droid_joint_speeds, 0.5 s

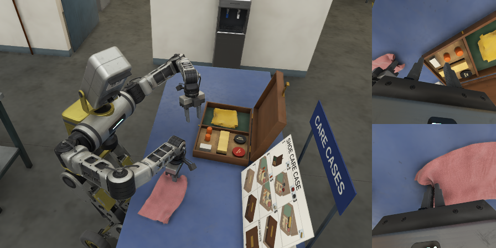R joints 101 16 -102 100 100 -81 -102, 396 -9 14, 0 -2 -100, 6 -100 2, 5. L joints 119 68 -90 122 109 -95 22, 363 245 162, 17 -12 -98, 57 82 0, 50. Torso joints 281. Base. Camera 744 -717 1037, -30 69 -66, 91 42 3

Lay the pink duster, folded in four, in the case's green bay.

[0.10, 0.11, 0.11, 0.05, 0.10, -0.11, -0.04, 1.00, 0.00, 0.00, 0.00, 0.00, 0.00, 0.00, 0.00, 0.55, 0.000, 0.000, 0.000, 0.000]
